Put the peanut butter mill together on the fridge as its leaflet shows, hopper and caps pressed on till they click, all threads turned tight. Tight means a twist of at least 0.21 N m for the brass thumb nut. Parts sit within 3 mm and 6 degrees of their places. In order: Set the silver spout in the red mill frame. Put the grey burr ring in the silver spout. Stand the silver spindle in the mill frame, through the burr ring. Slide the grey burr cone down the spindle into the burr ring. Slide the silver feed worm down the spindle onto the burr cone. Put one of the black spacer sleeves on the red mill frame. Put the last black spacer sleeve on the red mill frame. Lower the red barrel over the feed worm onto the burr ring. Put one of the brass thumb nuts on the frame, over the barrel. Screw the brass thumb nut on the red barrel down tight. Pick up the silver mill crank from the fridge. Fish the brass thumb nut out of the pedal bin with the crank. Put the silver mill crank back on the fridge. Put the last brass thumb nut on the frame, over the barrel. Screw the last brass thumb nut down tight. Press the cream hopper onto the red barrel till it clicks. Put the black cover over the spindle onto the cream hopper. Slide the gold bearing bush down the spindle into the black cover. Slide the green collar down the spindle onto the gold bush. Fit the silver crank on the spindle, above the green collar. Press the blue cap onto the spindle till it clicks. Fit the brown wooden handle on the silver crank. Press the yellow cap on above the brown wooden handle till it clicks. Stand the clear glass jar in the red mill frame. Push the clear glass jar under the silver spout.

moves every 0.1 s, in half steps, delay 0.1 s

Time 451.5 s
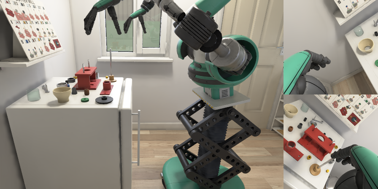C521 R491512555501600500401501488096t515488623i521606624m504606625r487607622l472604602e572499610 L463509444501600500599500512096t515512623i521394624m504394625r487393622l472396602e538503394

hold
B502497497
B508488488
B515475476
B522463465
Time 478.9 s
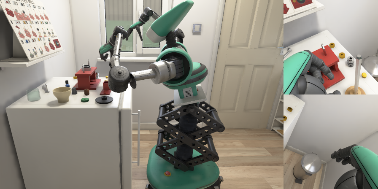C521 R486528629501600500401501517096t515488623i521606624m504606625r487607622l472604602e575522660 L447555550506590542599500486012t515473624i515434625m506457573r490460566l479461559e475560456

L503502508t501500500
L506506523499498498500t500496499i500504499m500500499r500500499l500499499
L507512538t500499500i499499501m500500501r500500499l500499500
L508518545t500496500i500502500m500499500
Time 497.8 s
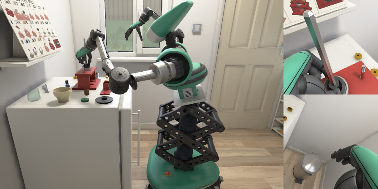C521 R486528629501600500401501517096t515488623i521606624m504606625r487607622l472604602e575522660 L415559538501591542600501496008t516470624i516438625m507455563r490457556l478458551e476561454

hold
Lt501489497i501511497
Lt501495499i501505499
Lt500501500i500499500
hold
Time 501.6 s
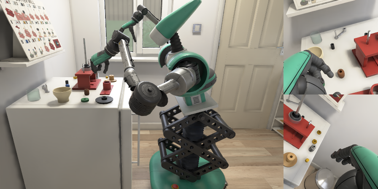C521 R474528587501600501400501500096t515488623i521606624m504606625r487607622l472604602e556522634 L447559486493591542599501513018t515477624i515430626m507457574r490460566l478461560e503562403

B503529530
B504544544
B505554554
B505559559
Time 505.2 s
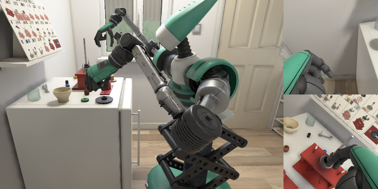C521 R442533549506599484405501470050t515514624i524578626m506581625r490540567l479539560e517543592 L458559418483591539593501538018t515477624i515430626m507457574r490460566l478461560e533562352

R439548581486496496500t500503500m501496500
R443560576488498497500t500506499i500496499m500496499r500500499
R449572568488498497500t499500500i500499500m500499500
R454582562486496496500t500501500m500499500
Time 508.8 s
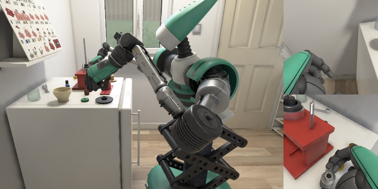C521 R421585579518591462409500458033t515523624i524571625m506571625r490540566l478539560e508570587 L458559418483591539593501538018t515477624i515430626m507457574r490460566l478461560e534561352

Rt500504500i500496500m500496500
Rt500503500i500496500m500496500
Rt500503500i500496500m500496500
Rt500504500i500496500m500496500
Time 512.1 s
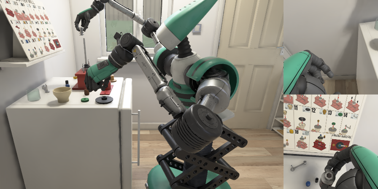C521 R411510544488591460405501531022t515528624i523566625m507565625r490543556l478542551e515506575 L458559419483591538593501538018t515477624i515430626m507457574r490460566l478461560e534561352

hold
R509502493503500500500
R518506484506502501500
R524508479506502501500
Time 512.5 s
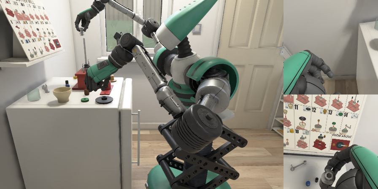C521 R413511542487592462405500532022t515528624i523566625m507565625r490543556l478542551e516506575 L458559418483591539593501538018t515477624i515430626m507457574r490460566l478461560e534561352

R522506480504500502500
R513506487504500502500
R505508496
R498508501
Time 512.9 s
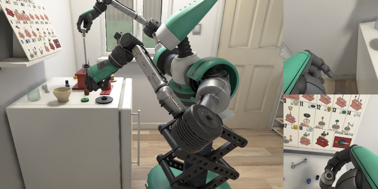C521 R416512540486592464405498532022t515528624i523566625m507565625r490543556l478542551e518506576 L458559418483591539593501538018t515477624i515430626m507457574r490460566l478461560e534561352

R498508501
R498508501
R500508500
R503510500
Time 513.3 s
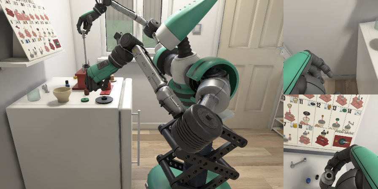C521 R415515540486592464405498532022t515528624i523566625m507565625r490543556l478542551e518507577 L458559418483591539593501538018t515477624i515430626m507457574r490460566l478461560e534561352

R503512500
hold
hold
hold
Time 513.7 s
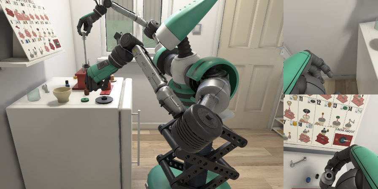C521 R415516540486592464405498532022t515528624i523566625m507565625r490543556l478542551e518508578 L458559418483591539593501538018t515477624i515430626m507457574r490460566l478461560e534561352

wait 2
R500520500
R500542500
R500562500
R501566502500498500500
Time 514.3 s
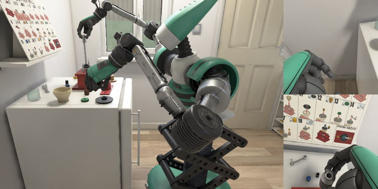C521 R415523540486592464405498532022t515528624i523566625m507565625r490543556l478542551e519512581 L458559418483591539593501538018t515477624i515430626m507457574r490460566l478461560e534561352

R500570503e506536523
R500570503499498498500e506536521
R500570500e503538520
R500570500e502540522
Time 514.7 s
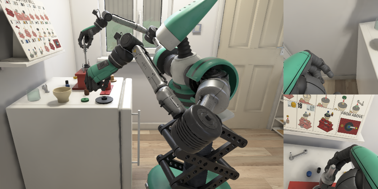C521 R415538541487592463405499530022t515528624i523566625m507565625r490543556l478542551e520519585 L458559418483591539593501538018t515477624i515430626m507457574r490460566l478461560e533562352

R501566502e502538519
R501560502500498500500e501536517
R500548500t500510498i500494499e500530513
R500532500
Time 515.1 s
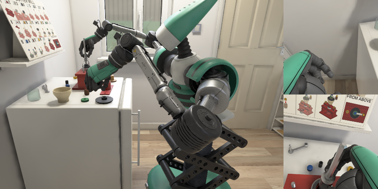C521 R415550541487592463404499530022t515528624i523566625m507565625r490543556l478542551e520526589 L458559418483591539593501538018t515477624i515430626m507457574r490460566l478461560e533561352

R501518502
hold
hold
hold
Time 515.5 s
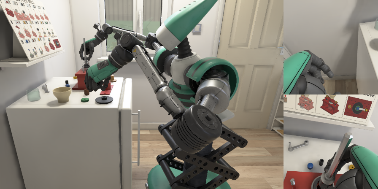C521 R416552541488592463404499530022t515528624i524565625m506565625r490543556l478542551e520528589 L458559418483591539593501538018t515477624i515430626m507457574r490460566l478461560e533561352

Rt500508498i499497499m499496499
Rt500503500i500499500m500499500
Rt500499500i500501500m500501500
Rt500499500i500501500
Rt500498500i500502500m500502500
Rt500498500i500502500m500503500
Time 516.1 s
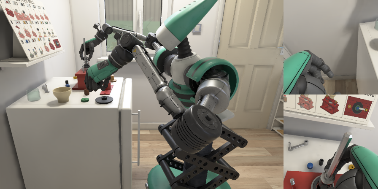C521 R415552541488592463404499530025t515526625i524567626m507566625r490543556l478542551e520528589 L458559418483591539593501538018t515477624i515430626m507457574r490460566l478461560e533561352

Rt500494500i500506500m500506500r500499501l500499501
R500494500t500494500i500506500m500507500r500497503l501497503
R500476500r500498506l500499504
R501454502l500499503
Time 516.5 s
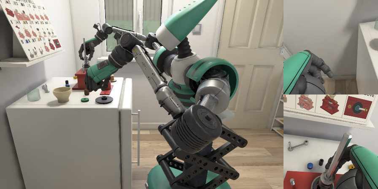C521 R415551541488592463404499530038t515520625i524573626m507573625r490540559l478540553e520527589 L458559418483591538593501538018t515477624i515430626m507457574r490460566l478461560e533561352

R503446510500496500500r500500503l501500506
R506450526498494501500r500500502l501499504
R504460556498488501500r500500502l501499504
R502472583500486500500r500500502l500500502
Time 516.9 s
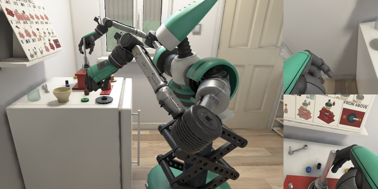C521 R416541546489592462403499526039t515520625i524574626m507574625r490540563l479539558e520526589 L458559418483591539593501538018t515477624i515430626m507457574r490460566l478461560e533561352

R491494601500482500500r500500502
R481520605500482500500r500500502
R465548594499480498500r500500502
R453568576499480498500
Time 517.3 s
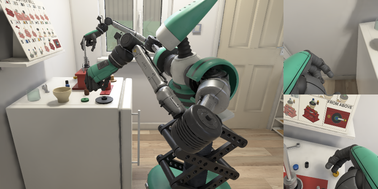C521 R413544566494591460401499513039t515520625i524574626m507574625r490540565l479539560e517534590 L458559418483591539593501538018t515477624i515430626m507457574r490460566l478461560e533562352

R444582552500482500500
R441590532501482502500
R436594510501482502500
R433594492500482500500
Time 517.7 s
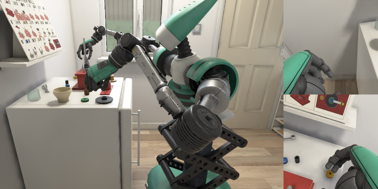C521 R402561574500591459400500499039t515520625i524574626m507574625r490540566l479539560e508532586 L458559418483591538593501538018t515477624i515430626m507457574r490460566l478461560e533561352

R434590471498482501500
R436586454498482501500
R442574434498482501500e428528455
R448560416500482500500e434534455
